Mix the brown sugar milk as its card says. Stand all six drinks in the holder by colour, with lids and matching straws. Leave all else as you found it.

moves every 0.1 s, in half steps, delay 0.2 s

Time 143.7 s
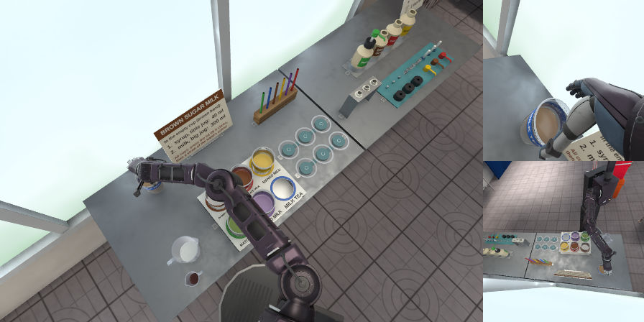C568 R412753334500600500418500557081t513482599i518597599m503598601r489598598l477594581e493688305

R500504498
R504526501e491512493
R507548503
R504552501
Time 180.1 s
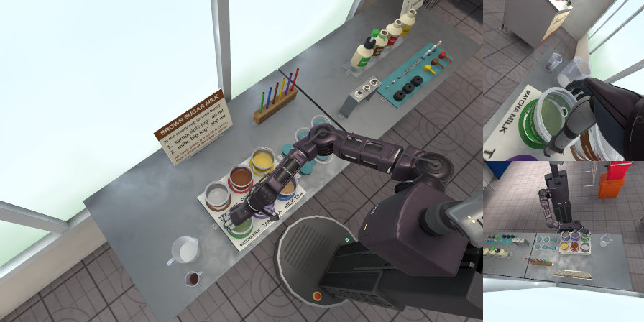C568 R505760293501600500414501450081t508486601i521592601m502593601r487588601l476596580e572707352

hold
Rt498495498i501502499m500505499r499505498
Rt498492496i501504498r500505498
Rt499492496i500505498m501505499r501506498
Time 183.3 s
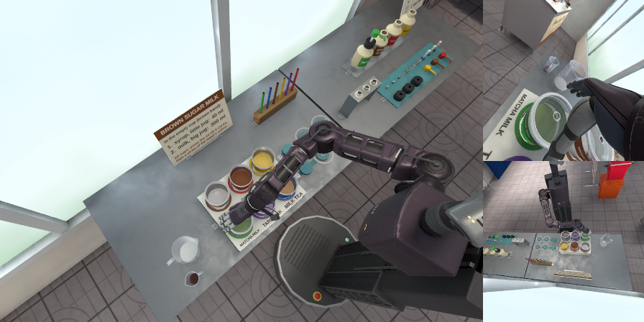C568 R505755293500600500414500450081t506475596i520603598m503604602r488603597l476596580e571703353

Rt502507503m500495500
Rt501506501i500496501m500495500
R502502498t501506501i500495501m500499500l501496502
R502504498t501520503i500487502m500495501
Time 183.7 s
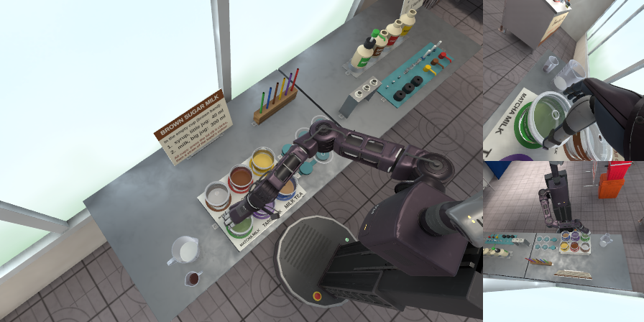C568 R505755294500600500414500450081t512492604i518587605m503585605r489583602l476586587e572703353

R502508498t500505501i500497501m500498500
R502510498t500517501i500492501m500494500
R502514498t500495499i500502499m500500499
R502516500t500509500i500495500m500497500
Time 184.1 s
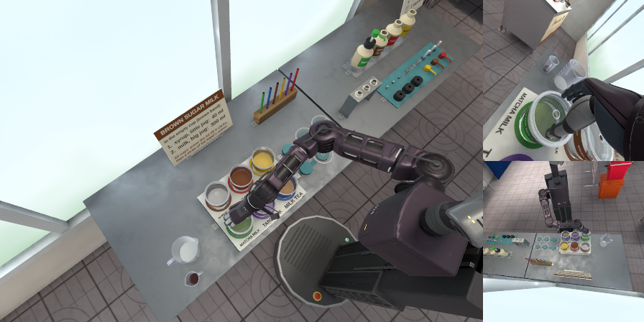C568 R505755294500600500414500450060t513506607i518577607m503581606r489582602l477583588e572704353

R500524500t501514499i500493500m500496500
R500528500t501509499i500496500m500497500
R500532500t501505500i500499500m500499500
R500534500t501501500i500502500m500503500
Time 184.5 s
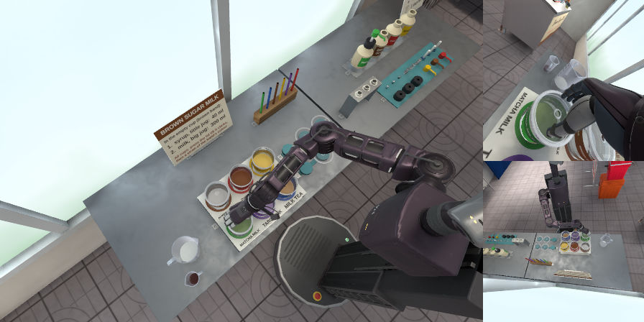C568 R505756294499600500414499450059t512506606i518576606m503578605r489582602l477582589e572704353

Rt501499500i500503500
Rt501497500i500504500m500503500
Rt501496499i501505499
Ri501506499m500502500
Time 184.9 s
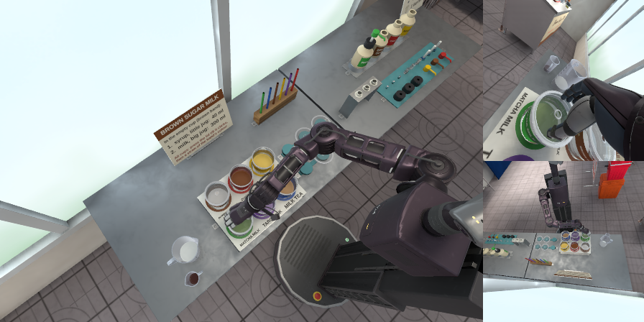C568 R505756293499600500414500449058t511505606i517574606m503578605r489582602l477582589e572705352

R501534504t501495499
R501534504i501506500
R501528504t501495500
R501502504t501490499i501511498m500506499r500504499l500504498
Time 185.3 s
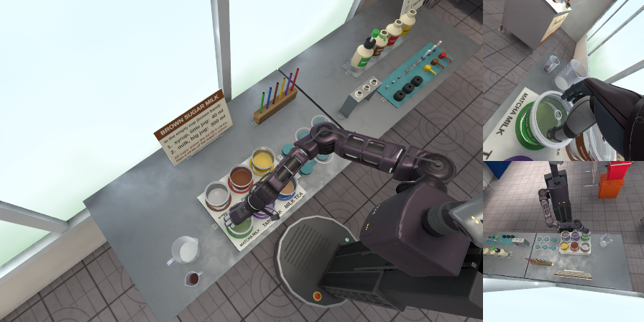C568 R505757293499600500414499449060t511504605i517574606m503580605r489582602l477582589e572705352

R503472506t501482496i501518495m500513497r500511497l500509495
R516454524500502500500t501479494i500520493m500515496r500515495l500510494
R537450548500504500500t501485495i500514495m500513496r500513496e530466558
R557472573500506500500l500505496e551478574
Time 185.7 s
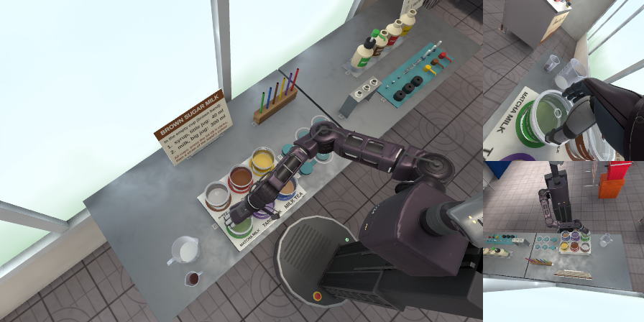C568 R505755294500600500414500450077t512496604i518584604m503586604r489586601l477586587e572704353

R566490586500506500500i500503499r500503499l500504497e566490578
R568504590500506498500t500499499e578496578
R568508590500506498500
R568508590502506500500
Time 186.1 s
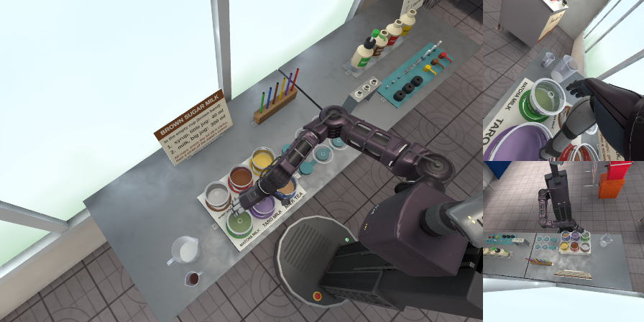C568 R515749307499600500412500453081t513481599i518598599m503598600r489599597l477593582e581700367

R568508588502506500500
R568508588500506498500
R566510588500508498500
R566508590
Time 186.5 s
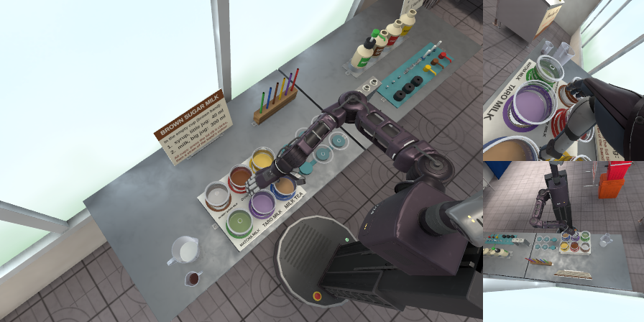C568 R528750326499600501410500457081t513481598i518598599m503598600r489599597l477596580e599699380

R566508588500506500500e597478530
R566508588500508500500
R566508588502508498500
R566508588502506498500
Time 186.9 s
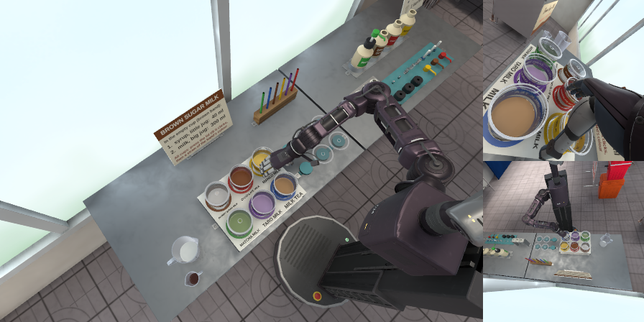C568 R542752344499600500408500461081t513481598i518598599m503598600r489599597l477596580e619696388

R566508588500506500500
R566508590500506500500
R566508590500506500500
R564512588500506500500
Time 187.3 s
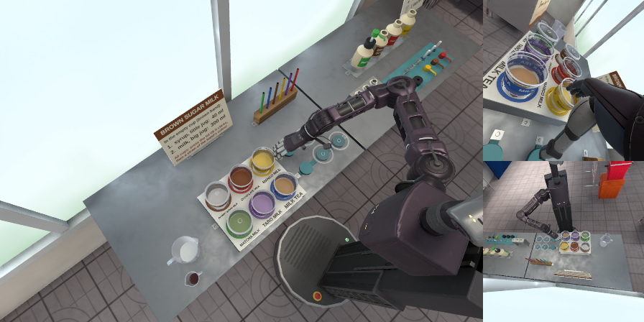C568 R555753362500600500406500465081t513481598i518598599m503598600r489599597l477596580e638693390

R564516588502508500500
R563528584502506498500
R560544579502506498500
R550564568500504500500
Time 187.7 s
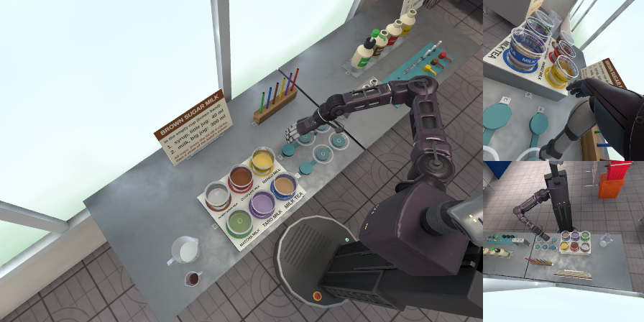C568 R569756381499600500405499470081t513481598i518598599m503598600r489599597l477596580e653690389

R540582554500504500500
R524598534
R511598518502502500500e468540502
R505568505
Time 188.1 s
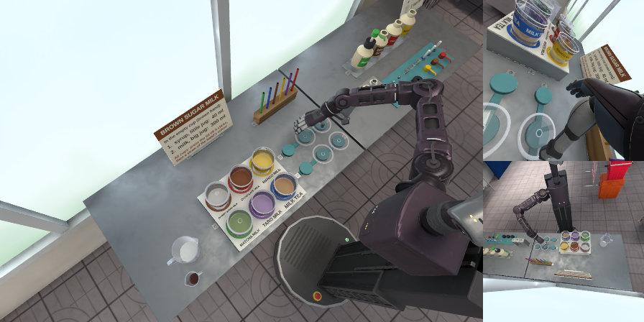C568 R580768395500600500404500473081t513481598i518598599m503598600r489599597l477596580e657693387

hold
hold
R500498498
hold
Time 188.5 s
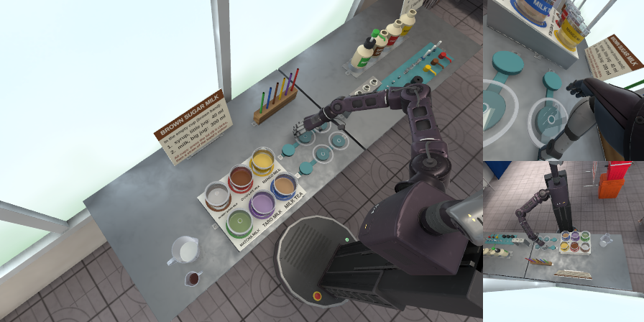C568 R581782398500600500403500474081t513481598i518598599m503598600r489599597l477596580e653698387

hold
R498528500
R496558503500498498500
R498562502
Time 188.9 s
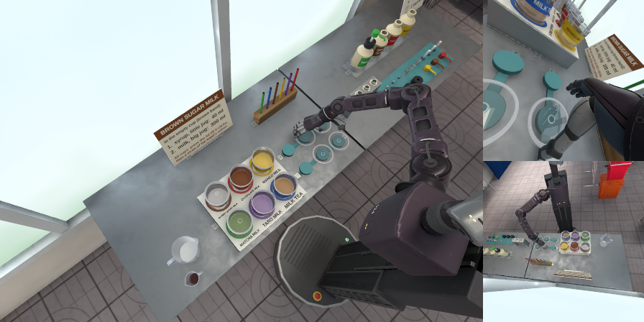C568 R581782398500600500403500474081t513481598i518598599m503598600r489599597l477596580e653698387

R498544500
R500522498
hold
R500500498
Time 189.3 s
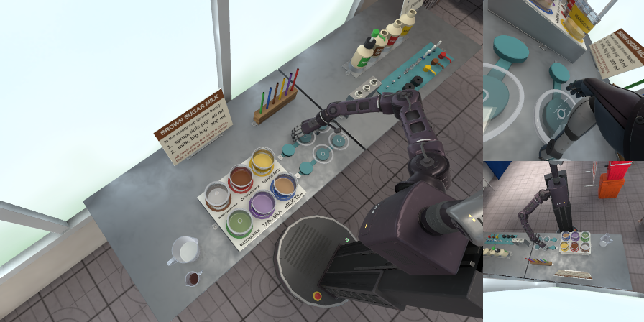C568 R581792399501600500404500473081t513481598i518598599m503598600r489599597l477596580e648706386

hold
hold
hold
hold
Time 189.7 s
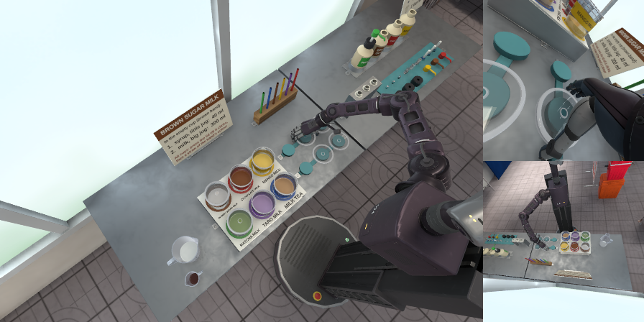C568 R581794399500600500404500473081t513481598i518598599m503598600r489599597l477596580e648707386

R499498496
hold
hold
R500498498
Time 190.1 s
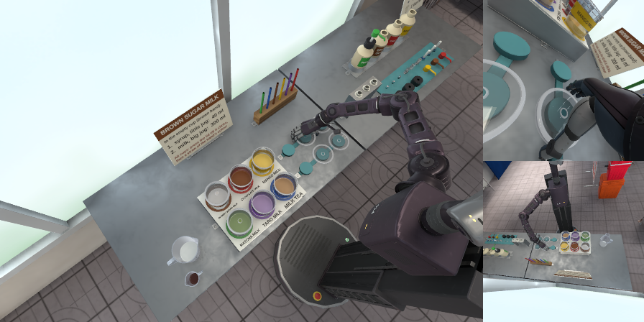C568 R581794399501600500404501473081t513481598i518598599m503598600r489599597l477596580e648707386

hold
hold
Rt498502501i500498501m500495501r500495502
Rt498507503i501495502r499495502
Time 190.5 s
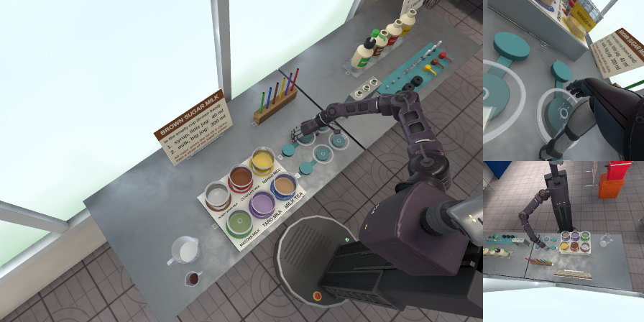C568 R581793399501600500404501473081t513481598i518598599m503598600r489599597l477596580e648706386

Ri502495502m499494501r497494502
Rt498506503i502495502m499495501r497494502
Rt499510504i501495502m499495501r498494502
Rt498510504i500495502m499494501r500494502
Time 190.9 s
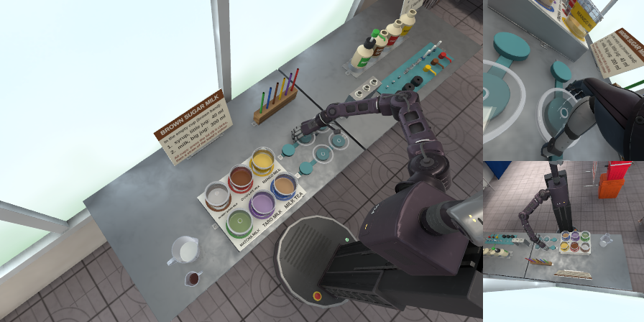C568 R581793399501600500404501473081t511485600i519594601m503594601r488594599l477596580e648706386

Rt496511503i500495502r500494501
Rt494511503i500495502r500494501
Rt495513503
Rr500494501
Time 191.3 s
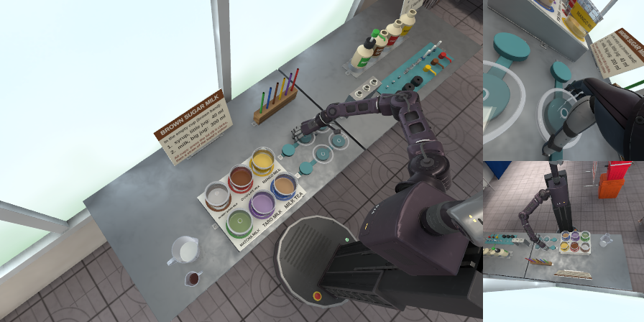C568 R581793399501600500404501473081t510486601i520592602m502593601r487589601l476596580e648706386

Rt499514504
hold
hold
R498470498
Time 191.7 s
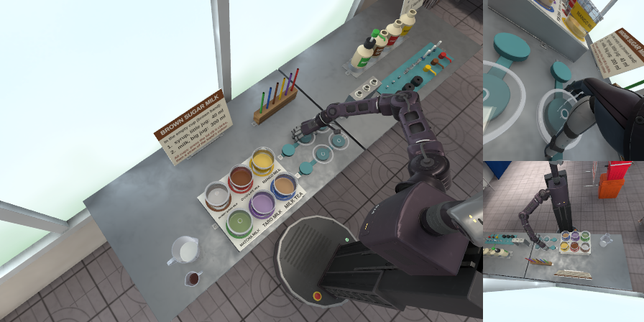C568 R581793399501600500404501473081t506486601i520591603m502592601r487588601l476596580e648706386

R497438496
R490406492
R483394483500502500500
R464396470500504500500e514446508
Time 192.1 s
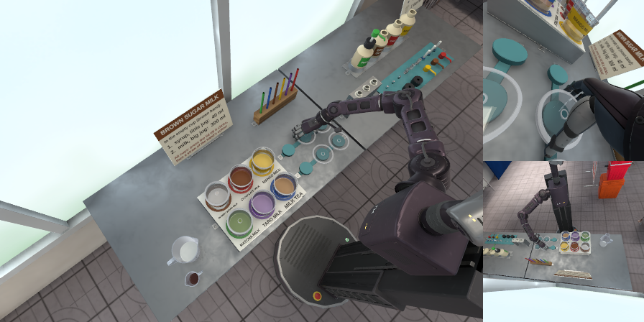C568 R581788399501600500404501473081t507486601i520590603m502592601r487588601l476596580e650703387

R448406456500506500500
R431424443498508500500
R422438434498508500500
R417456429498508500500
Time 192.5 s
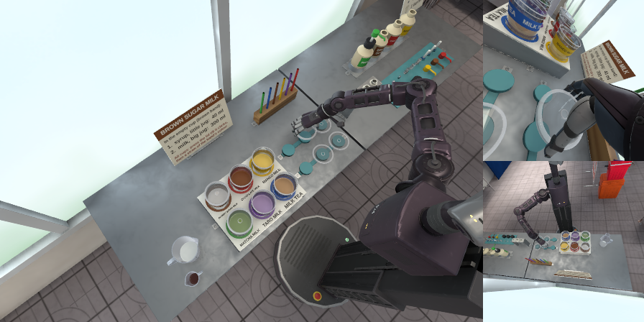C568 R575768394500600501403501475081t507486601i520590603m502592601r487588601l476596580e653692388

R412464426500508500500
R410470424500510500500
R412472424500510502500e415502503
R410472424498510502500
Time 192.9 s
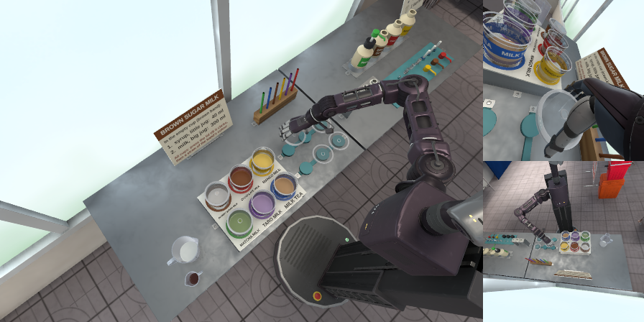C568 R558758380501600500402501480081t507486601i520590603m502592601r487588601l476596580e642691390

R412472424498508502500
R412474426500510500500
R412474424500510500500
R412474424500510500500
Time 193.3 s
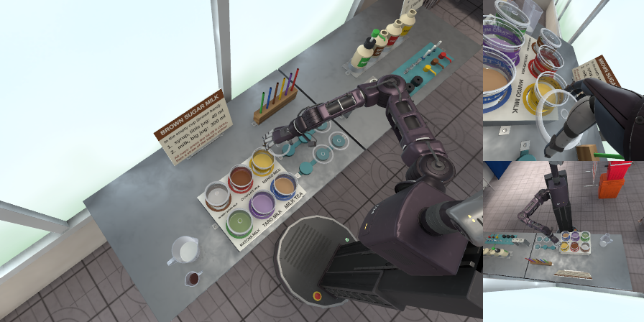C568 R540752365500600500401500487081t507486601i520590603m502592601r487588601l476596580e624692390

R412476424500508502500e400498463
R412482424500508502500e401498454
R414492426500508502500e406504447
R424522434500508500500e417520443
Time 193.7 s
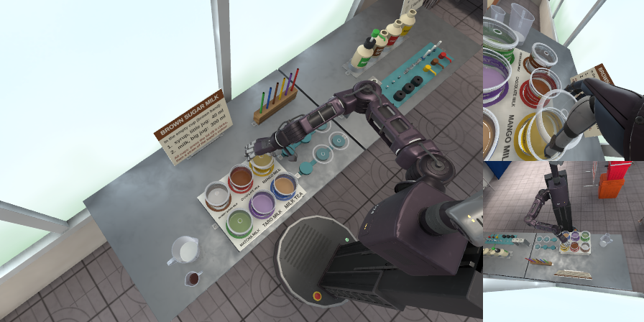C568 R522747350500600500400500493081t507486601i520590603m502592601r487588601l476596580e604693384

R438546448500506500500
R466540469500504502500
R490518488
R502502498
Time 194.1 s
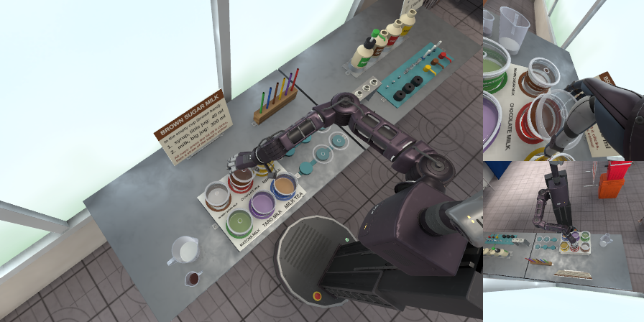C568 R506750338500600500400500499081t507486601i520590603m502592601r487588601l476596580e587696373

R504500497500500500500
hold
R500510500
R503528504498500498500
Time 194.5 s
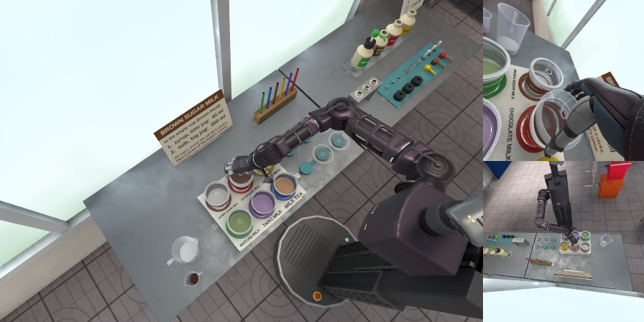C568 R505753336499600500400499499081t507486601i520590603m502592601r487588601l476596580e585698371

R505540503
R504534501498500498500
R502520500
hold
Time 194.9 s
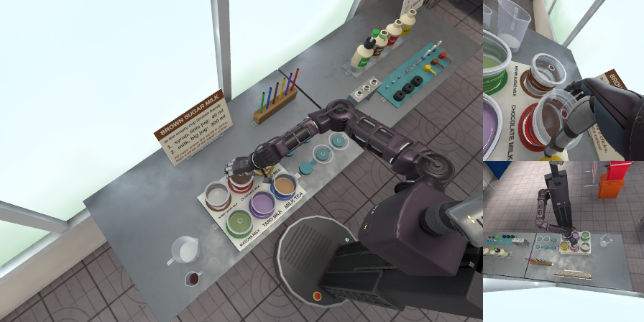C568 R505757337501600498400501500081t507486601i520590603m502592601r487588601l476596580e586700371

R500504498
hold
hold
Rt498498499i501503499m500505499r499505498
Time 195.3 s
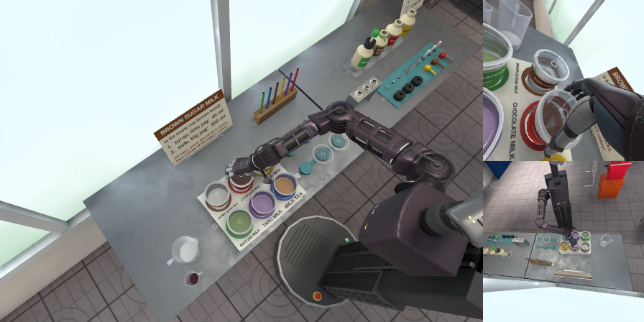C568 R505760337501600498400501499081t507485601i520590603m502592601r487588601l476596580e586702371

R502502498t498494497
Rt498493496m501505499r499505498
Rt499496498i501502499m501505499r499505498
Rt499496498i500505498m501501501r501504499
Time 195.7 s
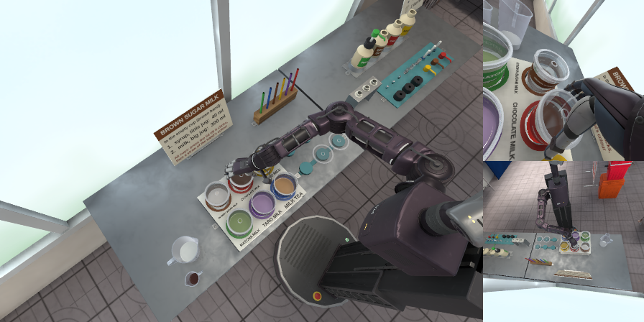C568 R505760337501600498400501499081t506483600i521593602m502595601r486591599l476596580e586702370

Ri499505497m501499501r502502500
Rt499496497i498505497m501498502
Rt500496498i499505498r501501500
Rt500495497i499501499
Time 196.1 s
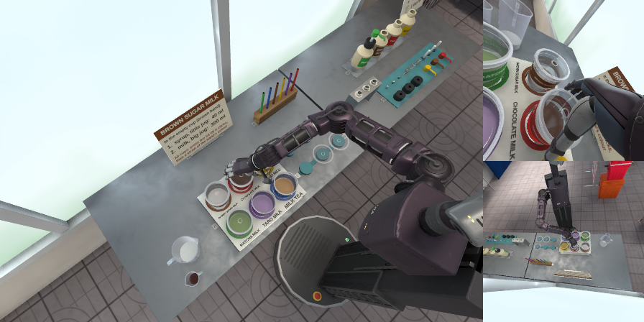C568 R505760337501600498400501499081t505482599i521597600m503598601r487596598l476596580e586702371

Ri500501500m500500501r500501500
Ri500503499m500501501r500501500
Ri500501500
Ri500503499m500502500r500501500
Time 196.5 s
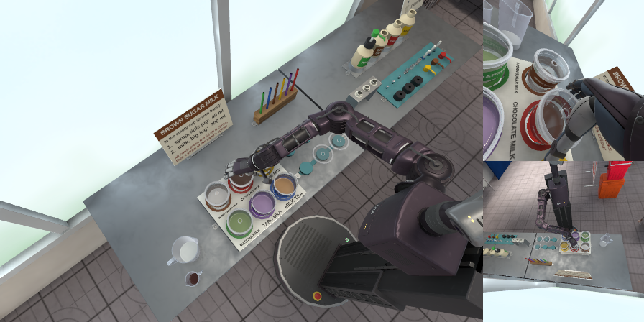C568 R505760337501600498400501499081t504477596i519600599m504597602r488597598l476596580e586702371

R498498498502500500500m500503500r500501500
R495496497504500501500i500502499r500501500
R495486497i500501499m500503499r500501500
R497470496m500503500r500502500
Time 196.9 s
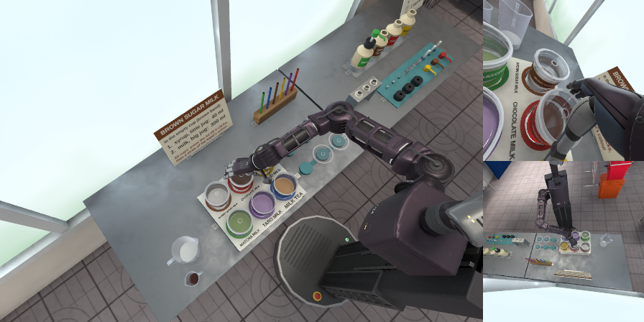C568 R505760337501600498400501499081t504476596i520603597m503600603r488598598l477596580e586702370

R500466498i500501499m500502499
Ri500502499r500502499
R501494496r500503499
hold
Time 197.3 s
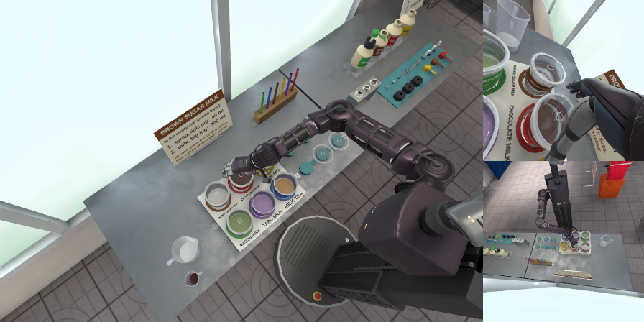C568 R504756337500600500400500499081t504476596i519601598m503604603r488600598l477596580e585700371

Ri500502498
R502498498t508517508i499488506m500483503r501485505l500495504
R505496503t508517509i498482509r501479505l500490507
R508496509
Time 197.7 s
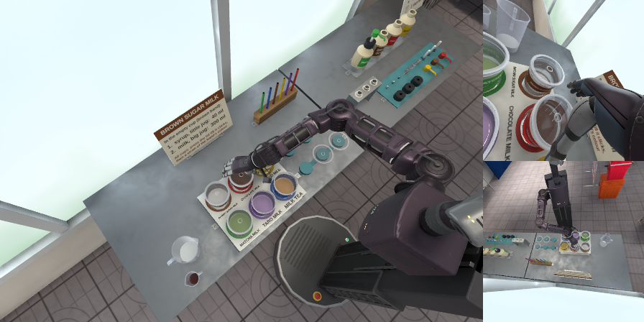C568 R504755337500600500400500499081t504476596i520604597m503603602r488603597l477596580e585699371

R505496507i499492503r500493501l500494504
R502498502t501506501i500495500m500494500r500498500
R500500498t500506502i500497501m500497501l500496502
R501504496t501521503i500490502m500494501
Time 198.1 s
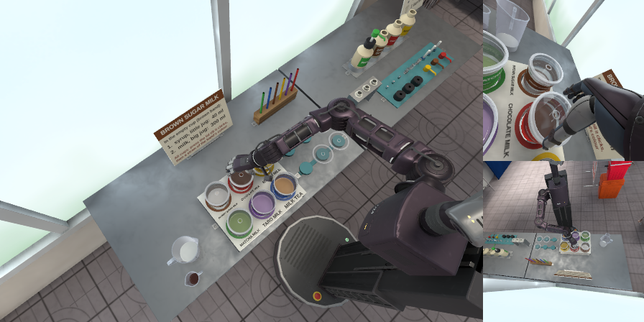C568 R505755339500600500400500499081t512492604i518586605m504587605r489583602l477587586e587699372

R501506496t500506501i500497500m500498500
R502510498t501519501i500490501m500494500
R500512498t501530496i499485500m500491500
R502516498t500496499i500502499m500499500
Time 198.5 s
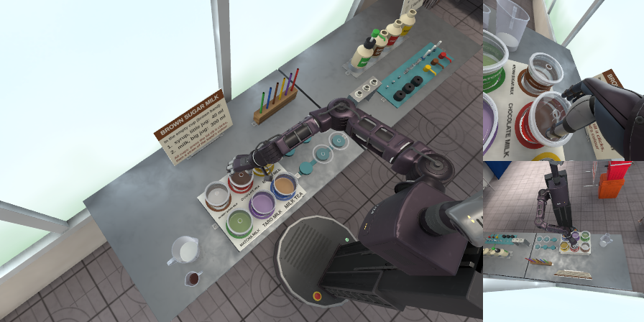C568 R505755338500600500400500499061t513506607i518578607m504581606r489582602l477583588e587699372

R500522498t500500499i500502499m500501500e497504496
R498528498t500492499
R498532500t500492500i500507500m500502500
R502534500t500492500i500505500m500503500
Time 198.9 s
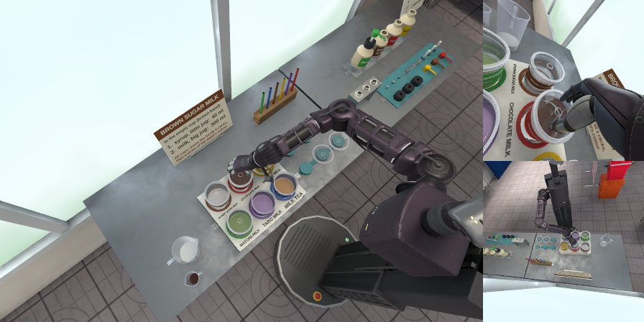C568 R506756338500600500400500499047t513514606i517570607m504577606r489582602l477582588e586700372

Rt500491500i500506500
R502536502t500490499
R502536502502500498500t501490499i501505499m500502500
Rt501490499
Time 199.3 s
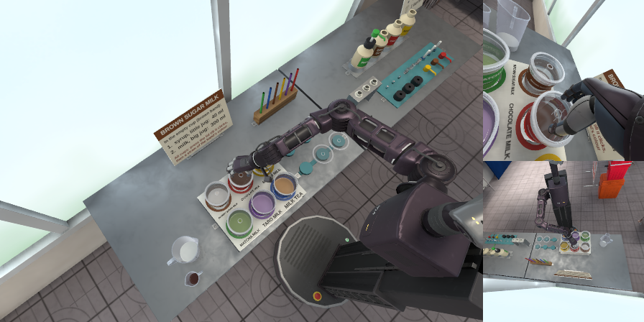C568 R505756338499600500400499499054t512511606i517575607m504579605r489582602l477582588e586699371

hold
Rt501490500i500502500
hold
Ri500501500
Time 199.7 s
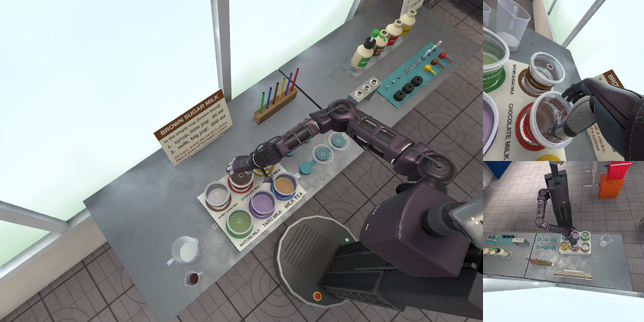C568 R505756338499600500400499499058t512508605i518579606m504578604r489582602l477582588e586700371

hold
hold
hold
Rm500504501
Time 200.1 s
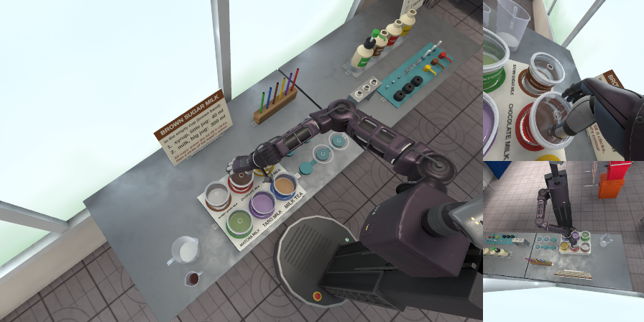C568 R505756338499600500400499499059t512508606i518579606m504578604r489582602l477582588e586700371

hold
R504532501t501491499l500499501
R504508501t501488499i500504499m500507501r500503500l500502499
R505478503t500480496i500511496m500514498r500510498l500508495
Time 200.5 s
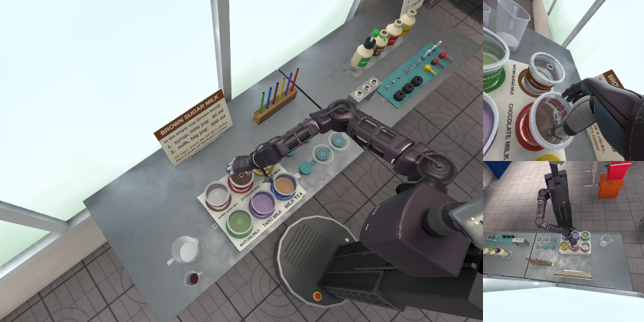C568 R505756338499600500400499499059t512507606i518580606m504578604r489582602l477582588e586700371

R520456509500492498500t498478494i500516494m500516497r500515495l500511493
R541448515500480500500t500483493i500514494m500514495r500513495
R567468521500470500500t501490496
R578488527500464500500l500504497
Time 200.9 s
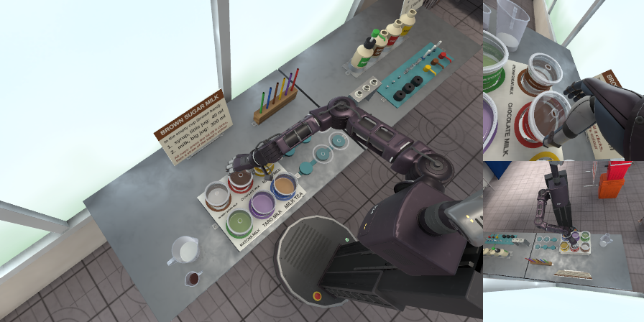C568 R506753339501600500400501498081t512490603i518590603m504590603r489591600l477587586e587697373

R580502531500462500500l500503497
R580506531500462500500e574484538
R580506531500462500500
R580506531500460498500l499503498
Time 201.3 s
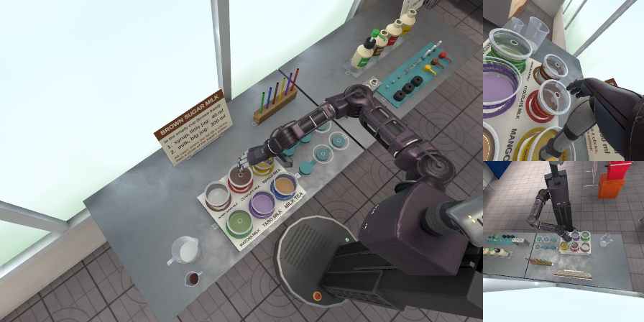C568 R521749345500600501403500474081t513480599i518598599m504599600r489598597l477594581e601693383

R582508530500460498500
R582510530498460498500
R582510530498462498500l500501499
R580508529500462500500
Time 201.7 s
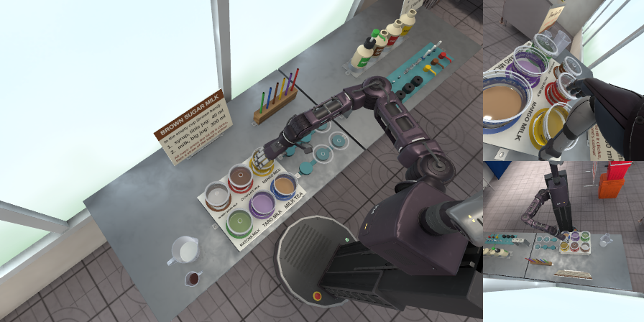C568 R537750351500600501414500450081t513480599i518598599m504599600r489598597l476595580e616691388

R580508531500462500500
R580508531500460500500
R580508531500460498500
R580508531502460498500
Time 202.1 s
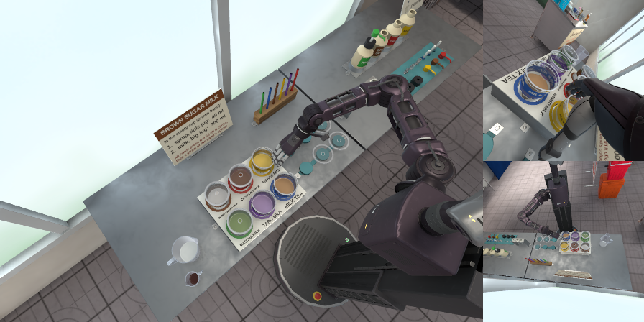C568 R554752358500600500430500429081t513480599i518598599m504599600r489598597l477595581e630692391

R580508531502462498500
R580508531500462500500
R580512531500460500500e546488496
R580518531500460500500
